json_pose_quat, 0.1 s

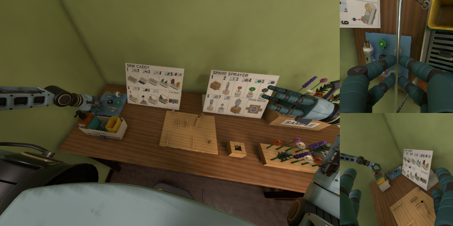R 478 -248 421, 31 95 -7, 86 -31 -41, 112, tips 19 -66 131, 19 66 131, -19 66 131, -19 -66 131. L 433 532 193, 52 5 -85, -85 -11 -52, 2, tips 18 10 131, 19 -8 131, -19 -9 131, -19 9 131. Base. Camera 124 19 697, 58 15 -80, 25 -97 0
{"right": {"position": [0.478, -0.248, 0.421], "rotation": [0.507, -0.670, -0.294, -0.455], "gripper": 0.112, "thumb": [0.019, -0.066, 0.131], "index": [0.019, 0.066, 0.131], "middle": [-0.019, 0.066, 0.131], "ring": [-0.019, -0.066, 0.131]}, "left": {"position": [0.433, 0.532, 0.193], "rotation": [0.198, -0.722, 0.637, -0.183], "gripper": 0.002, "thumb": [0.018, 0.010, 0.131], "index": [0.019, -0.008, 0.131], "middle": [-0.019, -0.009, 0.131], "ring": [-0.019, 0.009, 0.131]}, "base": [0.000, 0.000, 0.000]}

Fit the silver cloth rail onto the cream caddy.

{"right": {"rotation": [0.507, -0.670, -0.294, -0.456]}, "left": {"position": [0.433, 0.533, 0.192], "gripper": 0.005, "thumb": [0.018, 0.013, 0.131], "index": [0.019, -0.010, 0.131], "middle": [-0.019, -0.011, 0.131], "ring": [-0.019, 0.012, 0.131]}}
